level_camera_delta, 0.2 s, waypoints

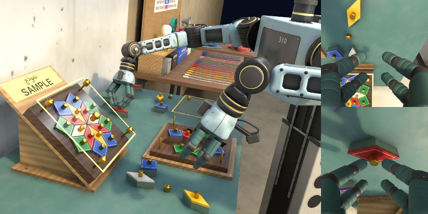R -122 465 1211, -15 91 -39, 94 0 -35, 20, tips 18 -18 131, 19 18 131, -19 18 131, -19 -18 131. L 109 348 633, -41 91 11, -26 0 -97, 21, tips 19 19 131, 19 -19 131, -19 -19 131, -19 19 131. Base. Camera 522, 4 36 93, 99 -10 0

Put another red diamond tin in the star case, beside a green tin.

R501506500500500500499t500500500i500500500m500500500r500500500 L500500500500500500501t500500500i500500500m500500500r500500500 B500500500
